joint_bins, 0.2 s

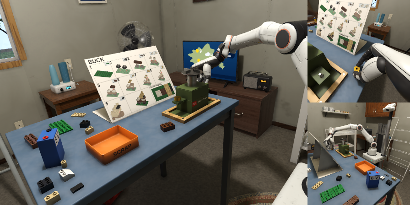R joints 33 37 67 22 88 -77, 701 -176 33, -13 48 -87, 97 26 0, 9, tips 23 45 176, 22 86 178, 10 64 89, -15 61 80, -31 59 72. Torso joints 251. Base. Camera 57 679 398, 71 -60 -37, -67 -74 -9

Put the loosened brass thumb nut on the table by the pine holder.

128 128 129 129 126 127 0 128 128 128 128 128 128 128 128 128 128 128 128 128 128 128 128 128 128 128
